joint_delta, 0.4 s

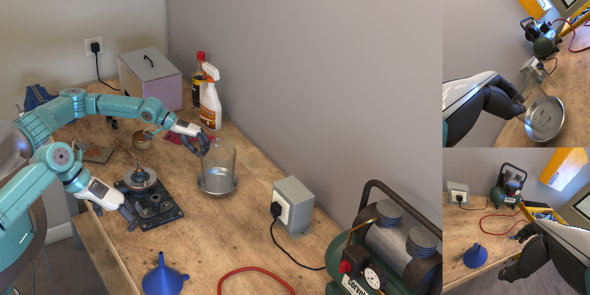R joints 119 12 -81 93 -101 86 -95, 484 47 334, -2 21 -98, 100 3 -2, 75, tips 15 1 124, 21 91 126, 4 92 125. L joints -43 64 54 105 69 -32 7, 439 598 142, 44 8 -89, -88 -15 -45, 3, tips 16 -37 124, 23 -54 126, 6 -55 126. Torso joints 334. Camera 1099 -719 1269, -33 73 -60, 91 42 2

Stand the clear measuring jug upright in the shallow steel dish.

R387548512549424343570479t500517500i500489500m500490500 L501501505502501494501528t499514500i499484499m499485500
